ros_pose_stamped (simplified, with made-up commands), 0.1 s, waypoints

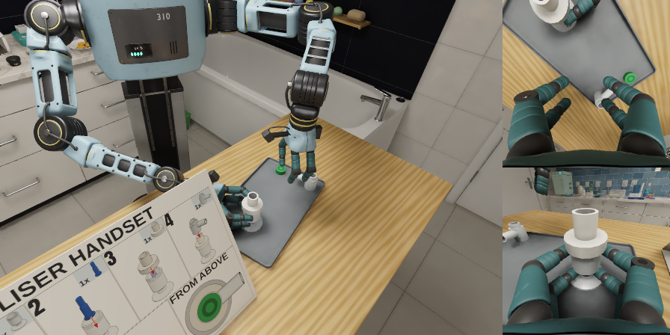R 573 119 37, 63 75 -19, 76 -64 0, 35, tips 19 -25 131, 19 25 130, -19 16 129, -19 -17 129. L 543 246 126, 1 0 -100, -99 15 -1, 47, tips 19 31 131, 19 -32 131, -19 -32 131, -19 32 131. Base. Camera 1023 -103 641, -67 32 -67, 39 92 6
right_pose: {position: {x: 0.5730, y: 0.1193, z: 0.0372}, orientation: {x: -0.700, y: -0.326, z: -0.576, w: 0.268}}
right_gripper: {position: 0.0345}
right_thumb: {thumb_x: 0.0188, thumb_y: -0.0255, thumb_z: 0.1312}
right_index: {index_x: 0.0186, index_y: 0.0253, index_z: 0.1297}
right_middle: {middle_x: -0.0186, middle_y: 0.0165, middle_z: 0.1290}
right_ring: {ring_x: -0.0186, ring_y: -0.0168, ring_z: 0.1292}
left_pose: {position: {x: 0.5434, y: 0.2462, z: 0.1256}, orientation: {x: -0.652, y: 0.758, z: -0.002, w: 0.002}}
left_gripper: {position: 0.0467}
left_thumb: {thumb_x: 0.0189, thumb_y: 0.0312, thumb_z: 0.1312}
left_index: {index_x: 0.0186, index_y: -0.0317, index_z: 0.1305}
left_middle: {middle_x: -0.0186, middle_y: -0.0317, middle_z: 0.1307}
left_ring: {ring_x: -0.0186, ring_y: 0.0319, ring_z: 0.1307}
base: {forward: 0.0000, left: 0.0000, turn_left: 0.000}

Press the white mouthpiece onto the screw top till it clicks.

right_pose: {position: {x: 0.5731, y: 0.1189, z: 0.0366}, orientation: {x: -0.699, y: -0.328, z: -0.576, w: 0.270}}
right_gripper: {position: 0.0194}
right_thumb: {thumb_x: 0.0186, thumb_y: -0.0084, thumb_z: 0.1259}
right_index: {index_x: 0.0196, index_y: -0.0015, index_z: 0.1191}
right_middle: {middle_x: -0.0176, middle_y: 0.0061, middle_z: 0.1253}
right_ring: {ring_x: -0.0176, ring_y: -0.0044, ring_z: 0.1253}
left_pose: {position: {x: 0.5262, y: 0.3100, z: 0.1136}, orientation: {x: -0.635, y: 0.773, z: 0.001, w: 0.003}}
left_gripper: {position: 0.0471}
left_thumb: {thumb_x: 0.0189, thumb_y: 0.0317, thumb_z: 0.1302}
left_index: {index_x: 0.0186, index_y: -0.0320, index_z: 0.1306}
left_middle: {middle_x: -0.0186, middle_y: -0.0325, middle_z: 0.1307}
left_ring: {ring_x: -0.0186, ring_y: 0.0327, ring_z: 0.1308}
base: {forward: -0.0005, left: 0.0003, turn_left: 0.000}
